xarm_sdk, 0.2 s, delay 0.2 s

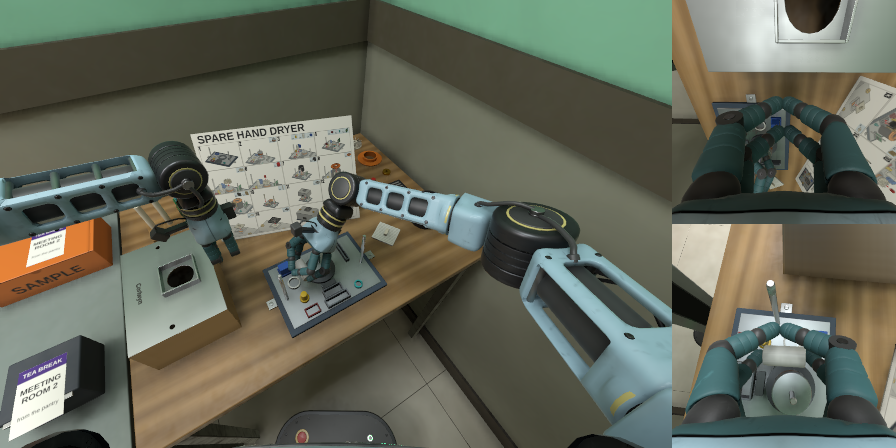R 439 91 920, -39 52 -76, 80 60 0, 0, tips 19 -11 126, 19 4 124, -19 30 131, -19 -30 131. L 444 240 982, -1 -1 -100, 87 50 -1, 0, tips 19 5 130, 19 -8 131, -19 -6 130, -19 7 130. Base. Camera 131 2 1462, 63 0 -78, 1 -100 0
right.set_servo_cartesian([439.4, 90.8, 920.0, 179.9, -40.3, 126.8])
right.set_gripper_position(0)
right.move_thumb(18.6, -11.0, 126.3)
right.move_index(18.6, 3.6, 124.0)
right.move_middle(-18.6, 30.3, 131.1)
right.move_ring(-18.6, -30.1, 131.1)
left.set_servo_cartesian([443.6, 240.2, 982.0, -179.4, 0.0, 120.0])
left.set_gripper_position(0)
left.move_thumb(18.5, 4.9, 130.4)
left.move_index(18.6, -8.1, 130.6)
left.move_middle(-18.6, -6.4, 130.4)
left.move_ring(-18.6, 6.8, 130.4)
base.move(0.0, 0.0, 0.0)

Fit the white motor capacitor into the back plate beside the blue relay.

right.set_servo_cartesian([454.5, 12.8, 961.8, 180.2, -33.2, 151.9])
right.move_thumb(18.6, -10.1, 125.6)
right.move_index(18.6, 3.3, 123.8)
right.move_middle(-18.6, 2.1, 121.4)
right.move_ring(-18.6, -2.2, 121.6)
left.move_thumb(18.5, 3.3, 129.0)
left.move_index(18.6, -4.2, 129.2)
left.move_middle(-18.6, -3.3, 129.0)
left.move_ring(-18.6, 3.3, 128.9)
base.move(-0.1, 0.1, 0.0)
